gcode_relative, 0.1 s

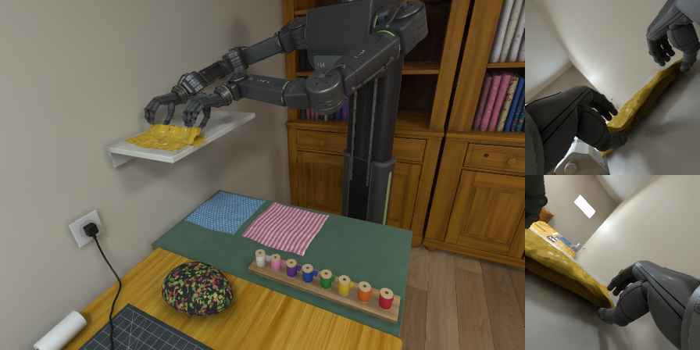R 691 -256 432, 54 12 -83, 81 18 56, 30, tips 13 18 104, 17 61 106, 4 61 105, -10 61 103, -23 62 92. L 624 -116 435, 56 3 -83, -83 -6 -56, 30, tips 13 -18 104, 18 -61 105, 3 -61 105, -10 -61 102, -23 -62 92. Base. Camera 927 704 673, -49 -75 -45, -81 58 -9

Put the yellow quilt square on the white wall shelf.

T1 G91 G1 X-5.8 Y-2.0 Z2.2 A-0.2 B1.0 C0.2 S30.2
T2 G91 G1 X-5.7 Y-1.9 Z2.0 A-0.1 B0.9 C0.0 S29.9
